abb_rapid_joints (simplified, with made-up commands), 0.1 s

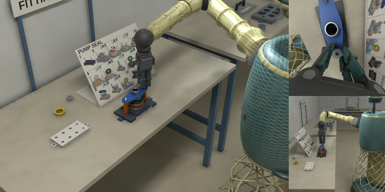R joints 116 68 64 123 98 84 -149, 597 -330 129, -1 0 -100, 37 -93 -1, 27. Torso joints 620. Base. Camera 583 1157 1112, 1 -81 -58, -100 -1 0
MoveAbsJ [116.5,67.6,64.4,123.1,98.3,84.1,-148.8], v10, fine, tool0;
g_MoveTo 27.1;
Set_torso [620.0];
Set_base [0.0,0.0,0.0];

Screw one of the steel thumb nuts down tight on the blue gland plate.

MoveAbsJ [116.2,67.5,64.2,123.1,98.0,83.8,-148.7], v30, fine, tool0;
g_MoveTo 19.5;
Set_base [0.3,0.0,0.0];
